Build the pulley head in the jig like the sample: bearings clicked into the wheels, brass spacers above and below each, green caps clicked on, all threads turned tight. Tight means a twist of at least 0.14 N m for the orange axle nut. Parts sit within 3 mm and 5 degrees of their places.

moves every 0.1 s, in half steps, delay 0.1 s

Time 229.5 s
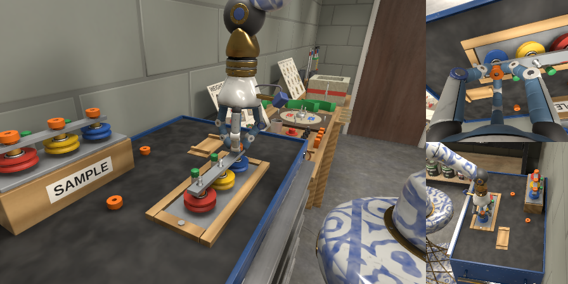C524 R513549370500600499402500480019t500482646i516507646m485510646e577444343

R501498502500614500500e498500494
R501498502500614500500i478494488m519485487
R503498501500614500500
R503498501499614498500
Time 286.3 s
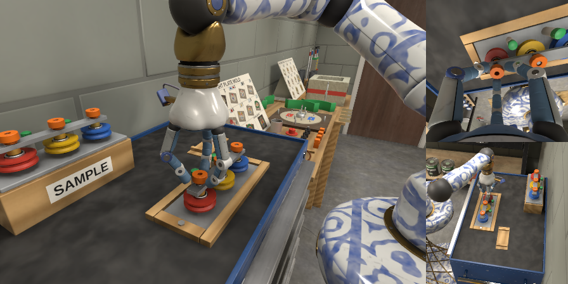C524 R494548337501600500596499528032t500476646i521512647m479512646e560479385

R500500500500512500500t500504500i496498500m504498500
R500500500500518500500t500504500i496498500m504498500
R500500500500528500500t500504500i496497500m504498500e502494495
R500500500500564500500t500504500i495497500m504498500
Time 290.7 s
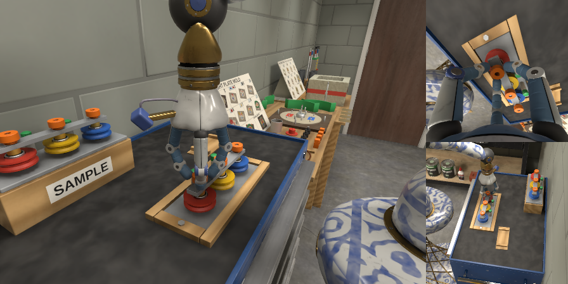C524 R494548337500600500480500598029t500477646i520511646m480511645e565445338

R500500500500374500500i501501500e500506530
R500500500500376500500
R500498500500376500500t500499500m499500500
R500500500500376500500
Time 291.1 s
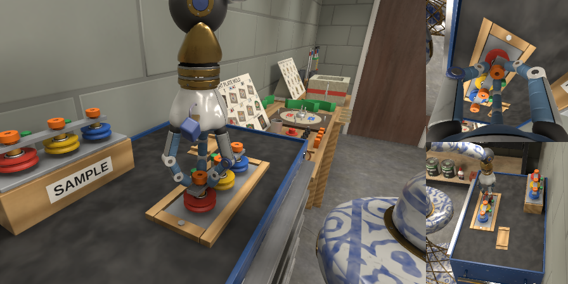C524 R494548337500600500411500546032t500476646i521512647m479512646e565447344

R500500500500376500500e501516542
R500500500500376500500
R500500500500378500500
R500500500500378500500e498524552
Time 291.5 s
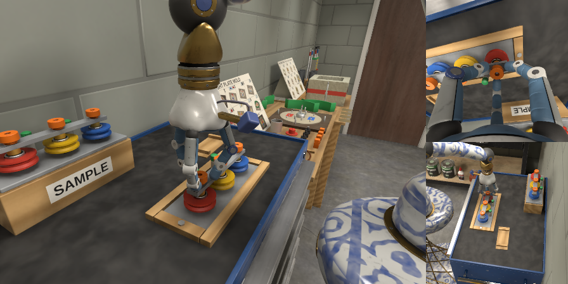C524 R494548337500600500409500459033t500475646i521512646m479512646e565449351

R500500500500378500500
R501500502500378500500
R502500499500376500500
R500500500500376500500e492544559
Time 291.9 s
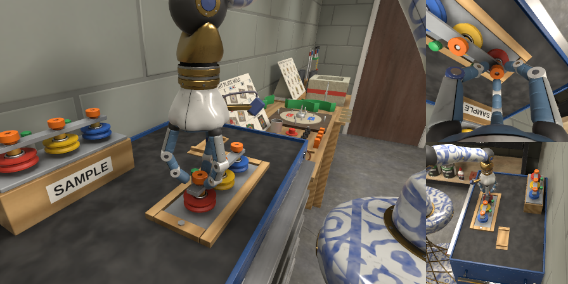C524 R494549337501600500474500403033t500475646i521512646m479512646e565455362

R500500500500376500500
R500500500500376500500
R500500500500376500500
R500500500500378500500e487552545
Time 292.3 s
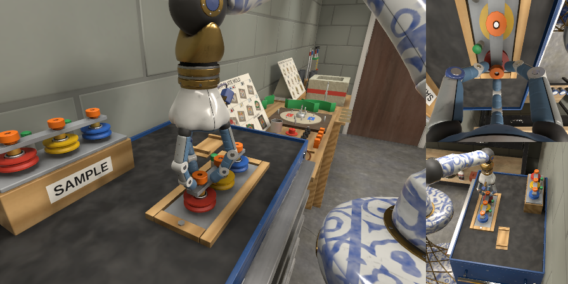C524 R494549337501600500559499420033t500475646i521512646m479512646e564464374

R500500500500376500500
R500500500500376500500
R500500500500384500500e485550533
R500500500500426500500
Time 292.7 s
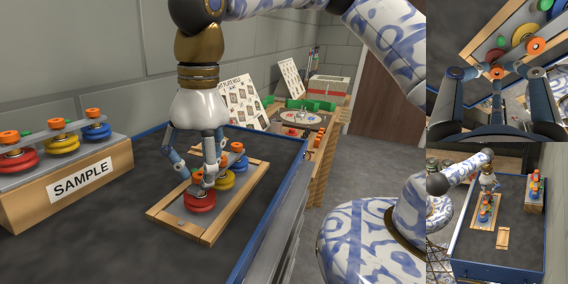C524 R494549337501600500600499495033t500475646i521512646m479512646e561475382

hold
hold
R502500499500500500500
hold
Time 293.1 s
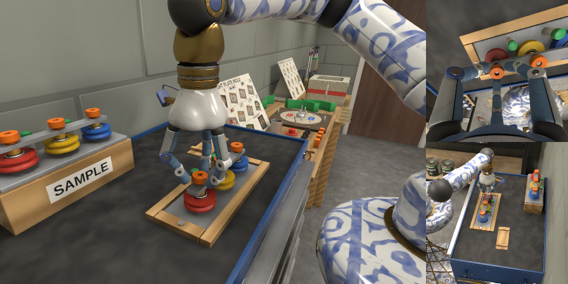C524 R494549337501600500596499528033t500475646i521512646m479512646e559479385

R500500500t500502500i498499500m502499500
R500500500500506500500t500505500i496498500m504498500
R500500500500512500500i496498500
R500500500501520502500t500505500i496498500m504498500
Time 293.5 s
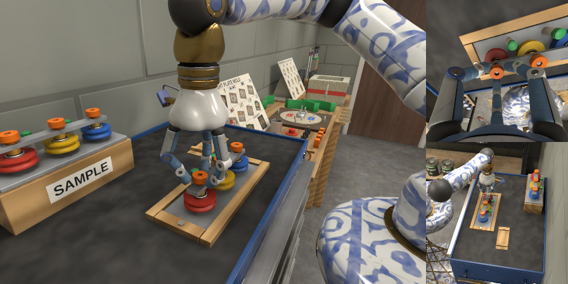C524 R494549337501600500596499527029t500477646i520511646m480511646e559479385

R500500500501530502500t500505500i496498500m504498500
R500498500500564500500t500499500i498499500m504498500
R500500500499600498500t500504498i495497498m504497498e509462473
R500500500500620500500t500510495i487493493m511493494
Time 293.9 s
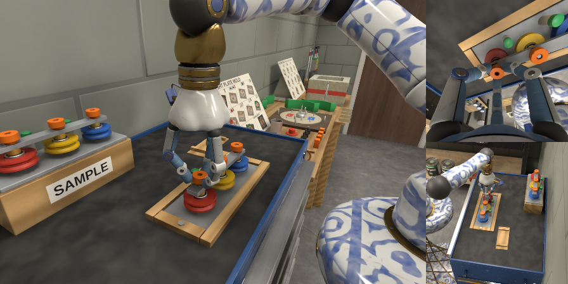C524 R494549337501600500600499501023t500480647i517509647m483510647e561475383

R500500500500622500500t500517492i480490488m517489489
R502498499500622500500t500517492i480490488m518488489
R502498499500624500500m517489489e511454455
R502498499500624500500
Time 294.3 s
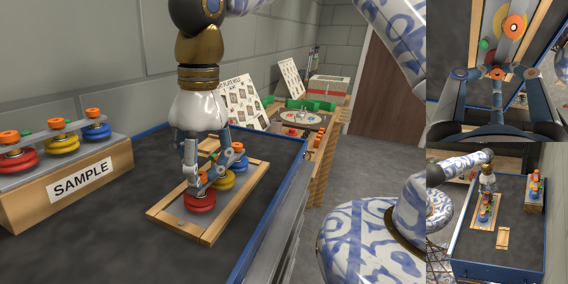C524 R494549337501600500565500424020t500481646i516508646m485509646e563465374

R502498499500622500500
R502498499500624500500m517489489
R502498499500624500500
R500498500500622500500e503470450
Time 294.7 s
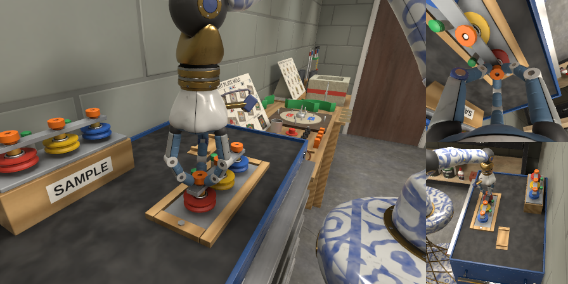C524 R494549337501600500481500402020t500482646i515508646m484509646e565455363

R500498500500624500500
R500498500500624500500
R500498500500624500500
R500498500498622501500e500486461
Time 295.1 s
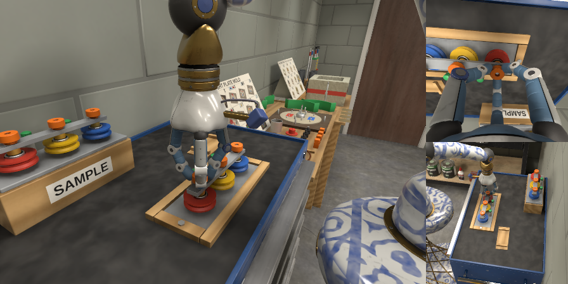C524 R494549337501600501412501453020t500482646i516509646m484509646e565450352

R500498500500624500500
R500498500500622500500
R500498500500624500500
R500498500500624500500e502494476
